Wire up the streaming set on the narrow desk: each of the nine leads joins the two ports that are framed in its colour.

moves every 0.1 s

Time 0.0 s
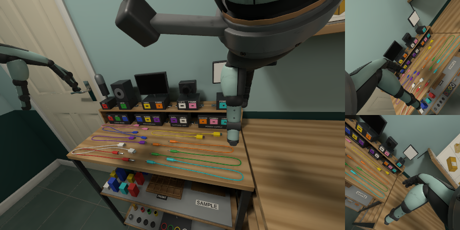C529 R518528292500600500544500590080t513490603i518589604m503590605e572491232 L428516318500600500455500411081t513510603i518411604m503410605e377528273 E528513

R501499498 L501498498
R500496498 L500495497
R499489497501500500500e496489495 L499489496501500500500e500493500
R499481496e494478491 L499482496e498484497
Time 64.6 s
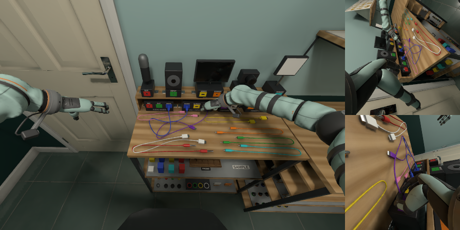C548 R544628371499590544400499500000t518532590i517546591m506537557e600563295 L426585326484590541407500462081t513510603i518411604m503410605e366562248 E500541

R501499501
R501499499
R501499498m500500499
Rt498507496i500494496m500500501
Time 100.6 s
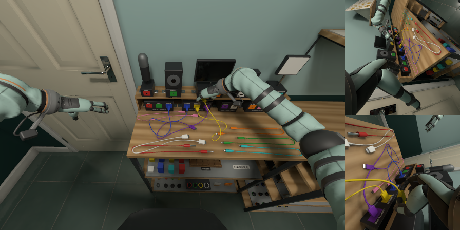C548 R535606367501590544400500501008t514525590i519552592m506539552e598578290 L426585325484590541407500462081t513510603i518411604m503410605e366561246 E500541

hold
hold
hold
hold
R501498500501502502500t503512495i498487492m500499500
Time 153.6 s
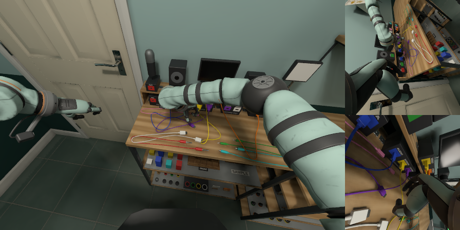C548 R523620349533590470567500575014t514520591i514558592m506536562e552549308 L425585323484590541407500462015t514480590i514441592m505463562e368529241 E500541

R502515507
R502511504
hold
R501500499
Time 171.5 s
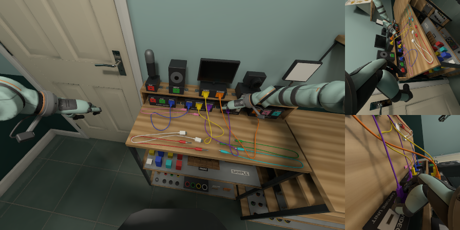C548 R572627372500587549400499502012t517522591i514557592m506537557e600543295 L425585324484590541407500462015t514480590i514441592m505463562e368529241 E500541

Rt497500499m500500505
Rm500500504
Ri500499500
hold
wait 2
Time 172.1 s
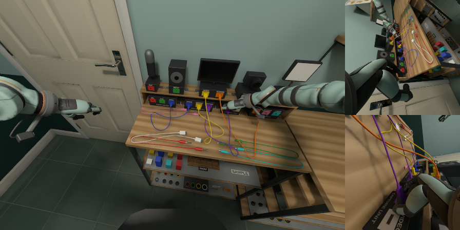C548 R572627372500587549400499502011t515523590i514556592m506536562e600543295 L425585324484590541407500462015t514480590i514441592m505463562e368529241 E500541

R500500495499502500500
R499500491498505500500t499500501
R498500489497506500500
R497500488496506500500t500502500i500497499
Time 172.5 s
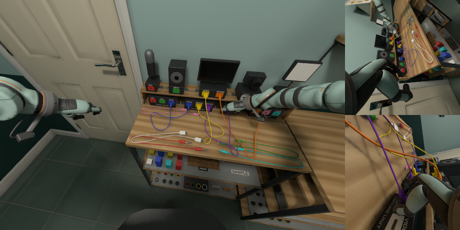C548 R572628369504589546400499509011t514523591i514556592m506536562e601541294 L425585324484590541407500462015t514480590i514441592m505463562e368529241 E500541

R498499489497506500500t501505500i501494500
R499499491498505500500
R499499495i500495500
Rt500502500i501495500
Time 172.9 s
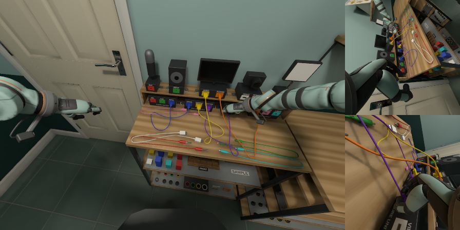C548 R571628366506590544401500515003t515527591i515550592m506536562e602539293 L425585324484590541407500462015t514480590i514441592m505463562e368529241 E500541

Ri500500499
R500498500t500502500i500502500
R500498501t500503500
R501499502t500504500
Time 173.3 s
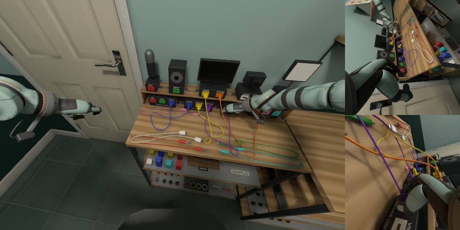C548 R571628367506590544401500514001t516530591i515551592m506536562e602539293 L425585324484590541407500462015t514480590i514441592m505463562e368529242 E500541

R501499503t499504500
R501499504t499504500
R501498506t499504500
R501498507t498503500
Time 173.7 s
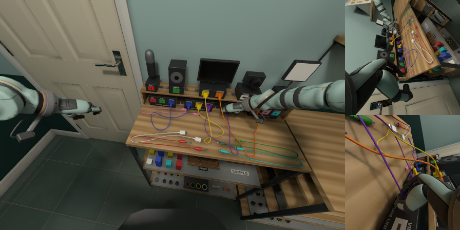C548 R571628368506590543401500514000t517533591i516551591m506536562e601540295 L425585324484590541407500462015t514480590i514441592m505463562e368529242 E500541

R502498508t498503500
R502498509t497499499
Rt498503497i500496498m500500499
Rt498507495i500492497m500500497
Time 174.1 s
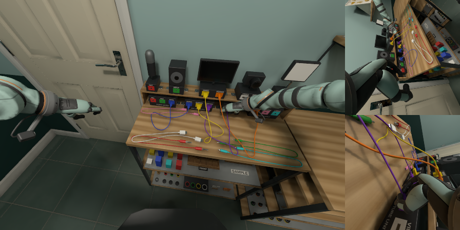C548 R571628369506590543401499514000t517533590i516551590m506536562e601540296 L425585325484590541407501462015t514480590i514441592m505463562e368530243 E500541

Rt499510494i501491496
Rm500500497
R503498508t499511494i501492497m500500497
R503498509t499512494i501491497
R503498510m500500497
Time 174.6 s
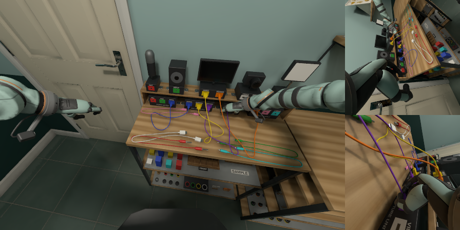C548 R571629369505590543401499514000t518534589i516548589m506536557e600541296 L425585324484590541407501462015t514480590i514441592m505463562e368530243 E500541

R503498512
R503499512m500500497e497506503
Re498505502
R504499512
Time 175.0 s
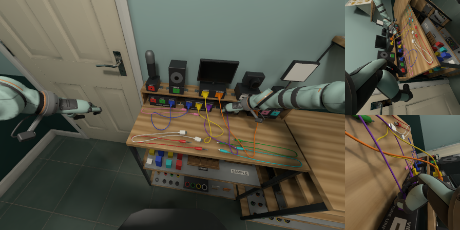C548 R571629370505590544401499514000t519534589i517548589m506536554e601542297 L425585325484590541407501462015t514480590i514441592m505463562e368530244 E500541

hold
Rt498511493m500501499
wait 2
R502498508
R502498505
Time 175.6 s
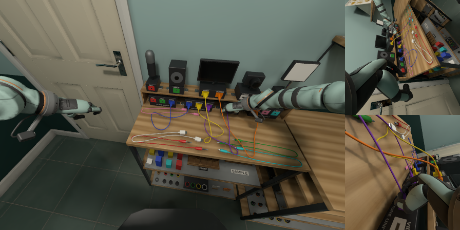C548 R571628369506590544401499514000t519534589i517548589m506537553e601542296 L425585325484590541407501462015t514480590i514441592m505463562e368530244 E500541

R501499502
R501499500
R501498500
R500498499
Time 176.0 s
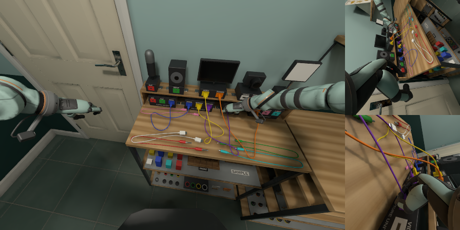C548 R571629368506590544401499514000t518535589i517548590m506537553e602540294 L425585324484590541407500462015t514480590i514441592m505463562e367530242 E500541

R500498499
Rt500511494i501490495
hold
Rt500512494
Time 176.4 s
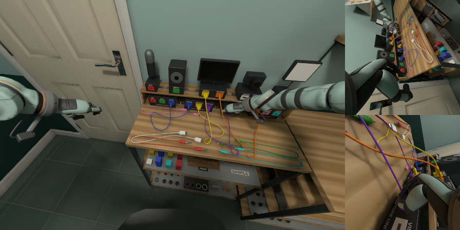C548 R571629367506590544401500514000t517535589i516548590m506537553e602540293 L425585324484590541407500462015t514480590i514441592m505463562e368529242 E500541

hold
Rt500512493
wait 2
R500498499
R500498498
R500498497t500510494i502491495
Rt500506497i501495498m500501499
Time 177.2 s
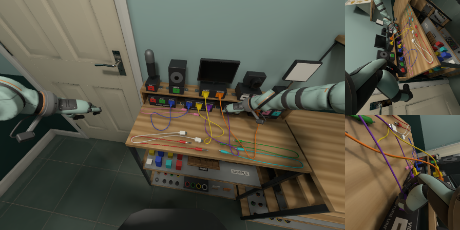C548 R571629367506590544401500515000t516535589i516548590m506537553e603540293 L425585324484590541407500462015t514480590i514441592m505463562e368529241 E500541

R499498497
Rt500507496i499494497
Rt500509495i500492496
Rt501510494i502491495m500500501
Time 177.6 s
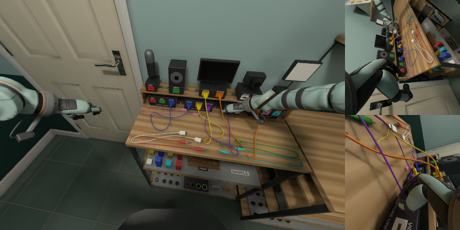C548 R571628366506590544401500515000t515535590i515548591m506538552e603540292 L425585324484590541407500462015t514480590i514441592m505463562e367529241 E500541

Rt501512493i502490494
Rt501513492i502489493
Rt501513492
hold
Ri500489494
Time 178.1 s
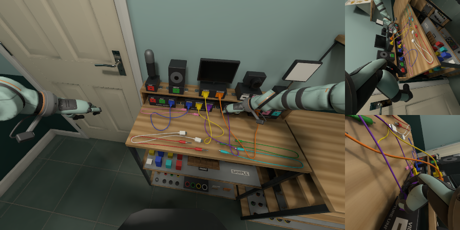C548 R571628366506590544401500515000t515535590i518547591m506538553e603540292 L425585323484590541407500462015t514480590i514441592m505463562e367529241 E500541

Rt501507495i500492495m500499502
Rt500498499i499499499m500498506
Rt500492501i499505501m500500506
Rt500491501i498506501m500499507
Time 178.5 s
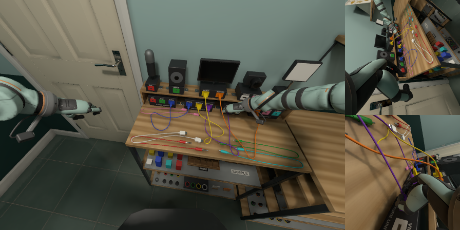C548 R571628366506590544401500515000t515531590i516550591m506537558e603540292 L425585324484590541407500462015t514480590i514441592m505463562e368529241 E500541

Rt499492501i498506501
Rt500496500i499502500
Rt500499500
R500498498
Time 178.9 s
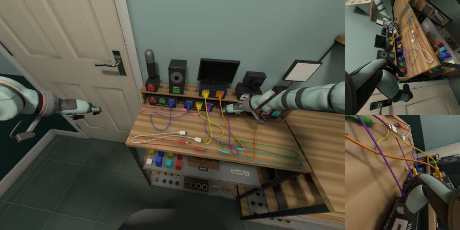C548 R571628366506590544401500514006t515525590i515553591m506536562e603540293 L425585324484590541407500462015t514480590i514441592m505463562e368529241 E500541

R499494492
R498488485
R497483479
R497481476
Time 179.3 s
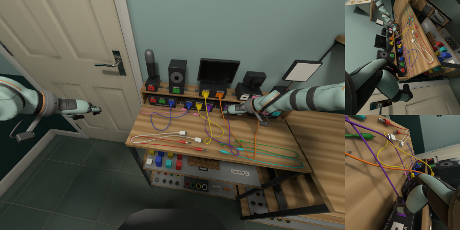C548 R570623359506590544401500515006t515526590i515553591m506536562e606535289 L425585324484590541407500462015t514480590i514441592m505463562e368529241 E500541

R497480478
R498480481
R498483485
R498486489
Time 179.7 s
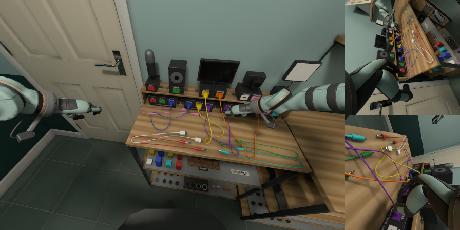C548 R569617353506590544401500515006t515526590i515553591m506536562e610527283 L425585324484590541407500462015t514480590i514441592m505463562e368529242 E500541

R499492494
hold
hold
R501498499
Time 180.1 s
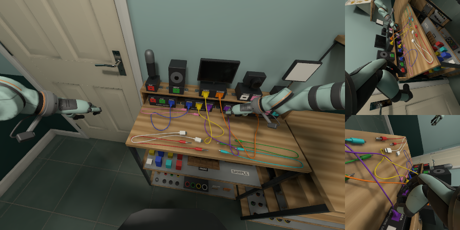C548 R569615351506590544401500515006t515526590i515553591m506536562e610525282 L425585324484590541407500462015t514480590i514441592m505463562e368529242 E500541

hold
hold
hold
R499490494500505500500t499494500i499506500
R497483489500509500500t499493501i499507500
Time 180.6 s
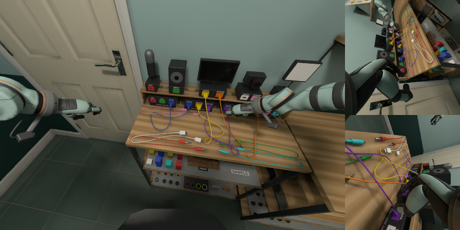C548 R569613350507590543402500517008t515525590i515554591m506536562e610523280 L425585324484590541407500462015t514480590i514441592m505463562e367529241 E500541

R496482488500509500500
R496485490500508500500t500497500
R496487491500507500500
R496487492500507500500
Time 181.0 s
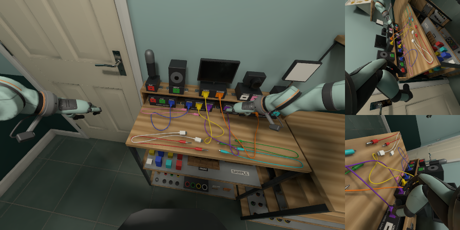C548 R567607346513590542405500530016t514519591i514560591m506536562e611517277 L425585324484590541407500462015t514480590i514441592m505463562e368529242 E500541

R496487493500507500500
R493486493500508500500e498491495
R478483489499514500500e506503494
R464482485498521500500e508514500
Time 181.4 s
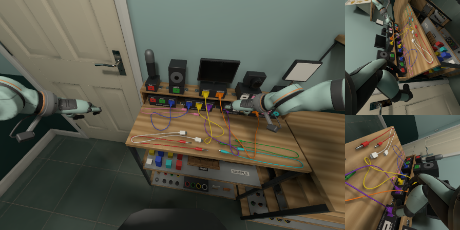C548 R562601343519590540410500544016t514519591i514560591m506536562e611514273 L425585324484590541407500462015t514480590i514441592m505463562e368529241 E500541

R459486489499522500500e496514515
R460493496501520500500
R465498500501517500500
R471499500501514500500
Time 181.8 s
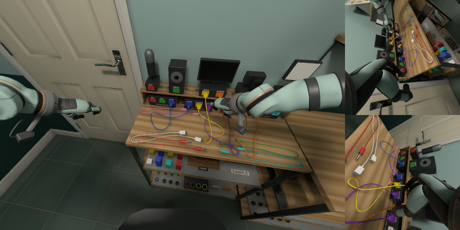C548 R546598340530590531428500569016t514519591i514560591m506536562e606517282 L425585324484590541408500462015t514480590i514441592m505463562e368529242 E500541

R478499499500510500500
R486498499500507500500
R494498499
R499499498
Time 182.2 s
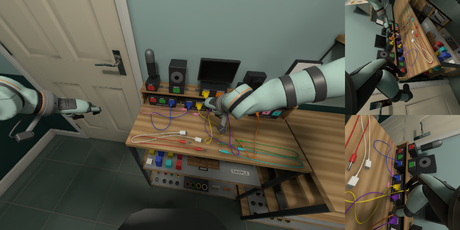C548 R539598340534590528436500577016t514519591i514560591m506536562e598517288 L425585324484590541407500462015t514480590i514441592m505463562e368529241 E500541

hold
hold
hold
hold
R501499500
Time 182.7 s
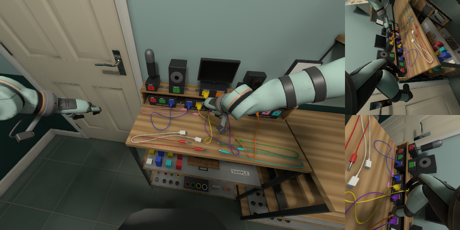C548 R539598340534590528436500577016t514519591i514560591m506536562e598517289 L425585324484590541407500462015t514480590i514441592m505463562e368529241 E500541

hold
hold
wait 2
R497500498500499500500
R491502497500498500500e501512506
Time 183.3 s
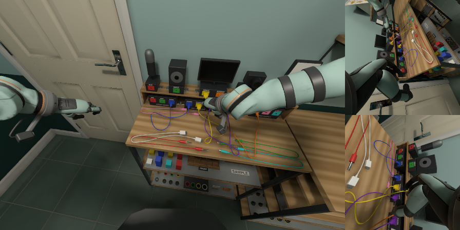C548 R538598340533590528435500576016t514519591i514560591m506536562e598517289 L425585324484590541407500462015t514480590i514441592m505463562e368529241 E500541

R485503497501496500500e504525509
R481503496501495500500e504534511
R480502495501495500500e505541510
R483500496501496501500e507546507
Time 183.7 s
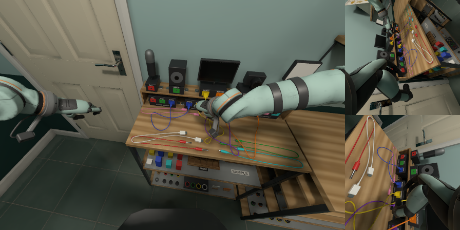C548 R530600338532590531430500572016t514519591i514560591m506536562e600531293 L425585324484590541407500462015t514480590i514441592m505463562e368529242 E500541

R489498497e509550503
R498496499501499501500e511552497
R507495501501501501500e512552492
R515495502501503501500e511549488
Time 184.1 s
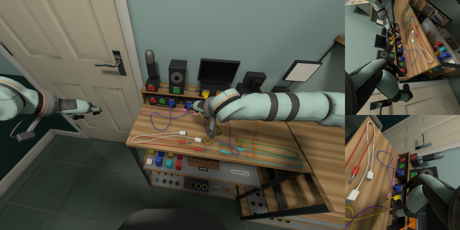C548 R528599338531590532430499571016t514519591i514560591m506536562e604552292 L425585324484590541407500462015t514480590i514441592m505463562e368529242 E500541

R521496503500505500500e510543486
R523497503500505500500e508535485
R520498501500504499500e506526488
R515499500500503499500e503516492
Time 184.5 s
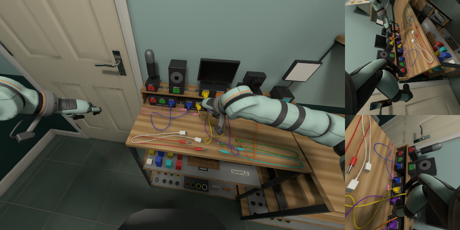C548 R536598340532590529434499575016t514519591i514560591m506536562e608568286 L425585324484590541407500462015t514480590i514441592m505463562e368529242 E500541

R507499499500502499500e501508496
R502498499
hold
hold
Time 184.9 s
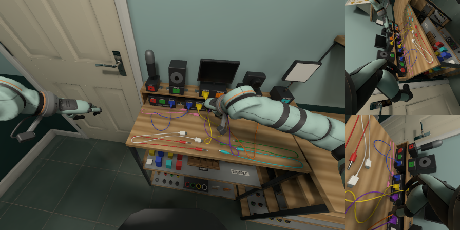C548 R539598340534590528436500577016t514519591i514560591m506536562e608570285 L425585324484590541407500462015t514480590i514441592m505463562e368529242 E500541

R499499499500501500500
R494502499500505500500
R488506500500509500500
R481509500501514500500
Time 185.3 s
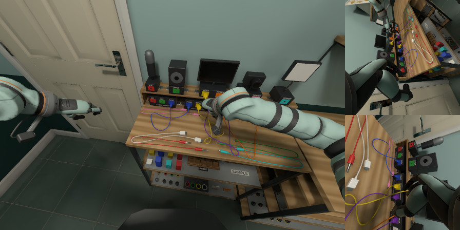C548 R537599340535590526440500580016t514519591i514560591m506536562e604571288 L425585324484590541407500462015t514480590i514441592m505463562e367529242 E500541

R476512500501519500500
R472514500500522500500
R469516500500524500500
R469517500500525500500
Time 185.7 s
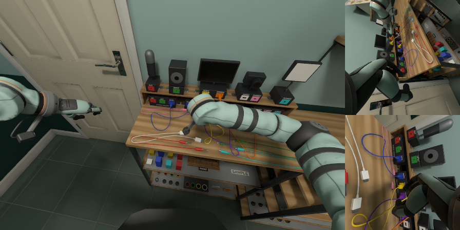C548 R527606340541590515466501594016t514519591i514560591m506536562e586576298 L425585324484590541407500462015t514480590i514441592m505463562e368529242 E500541

R470518500501524500500
R474519500501520500500
R480521499501515501500
R486523499501509501500
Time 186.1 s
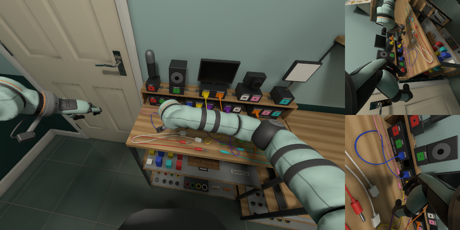C548 R513616340544590500501500600016t514519591i514560591m506536562e567581301 L425585324484590541408500462015t514480590i514441592m505463562e368529242 E500541

R491524499
R496520498
R500514498
R501507499
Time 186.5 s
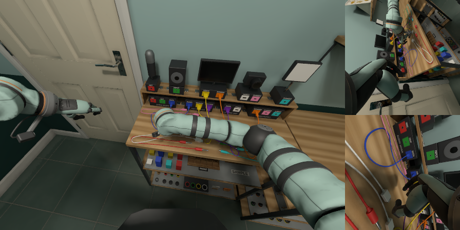C548 R511625340544590498504500600016t514519591i514560591m506536562e564585299 L426585324484590541407500462015t514480590i514441592m505463562e368529242 E500541

hold
hold
hold
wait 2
R509501498t500503500i500497500
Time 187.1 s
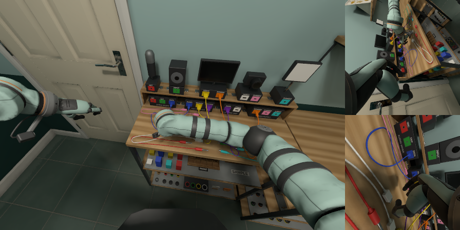C548 R510626340544590499503500600016t514519591i514560591m506536562e564585299 L425585324484590541407500462015t514480590i514441592m505463562e368529242 E500541

R518504498t500505500i500495500
R522509499
R521513499500499500500i500495500
R514516499i500496500
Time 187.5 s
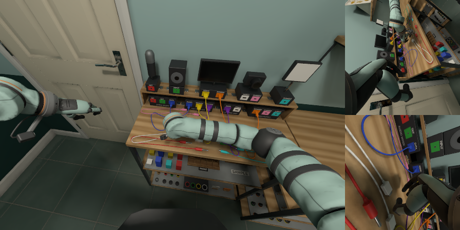C548 R518631340544590499503500600010t514523591i514555592m506536562e571586298 L425585324484590541407500462015t514480590i514441592m505463562e368529242 E500541

R506517499t500501500
R502513499t500502500i500498500
R501509499t500497500i499505500
R501504498t500495500i499506500
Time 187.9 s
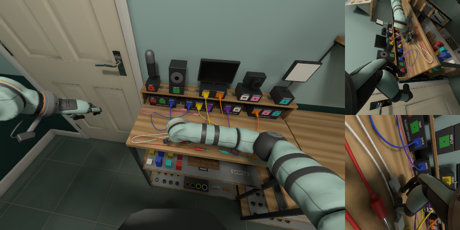C548 R520637340544590499502500600007t514525591i515553592m506536562e572588296 L425585324484590541407500462015t514480590i514441592m505463562e368529242 E500541

Ri499506500
R501499498t500496500i499505500
R499499498t500497500
R496499498i500503500
